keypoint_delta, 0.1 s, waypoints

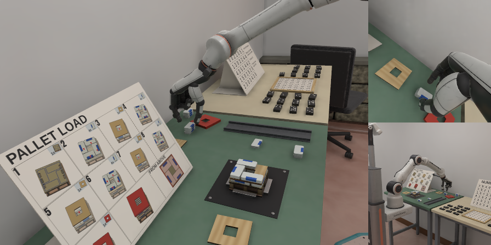R -24 423 947, 0 100 0, -92 0 39, 29, tips 22 31 177, 22 101 179, 9 62 105, -14 57 94, -30 56 84. Base. Camera 483, -4 42 91, 100 9 0

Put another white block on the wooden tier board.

R501510498495499502504499499t500504500i500494499m500500500r500501499l500500500 B500499500
